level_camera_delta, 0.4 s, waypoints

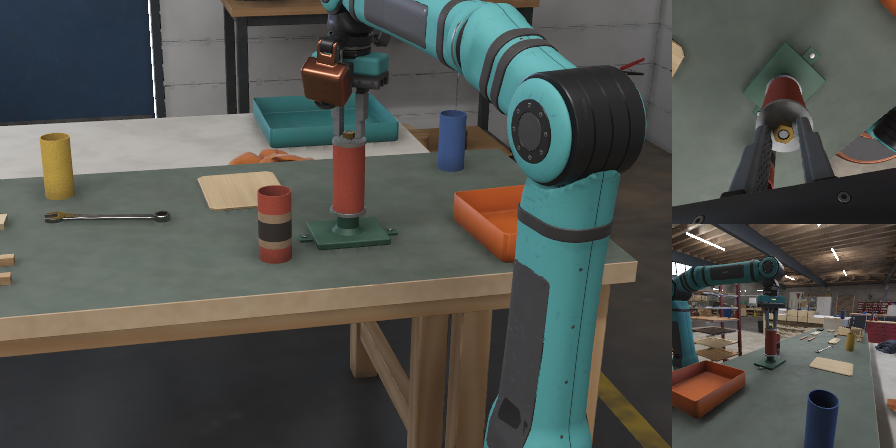R 24 453 1549, 0 100 0, 92 0 -38, 25. Camera 1537, 0 37 93, 100 -1 0

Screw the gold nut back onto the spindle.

R500500500500500500475
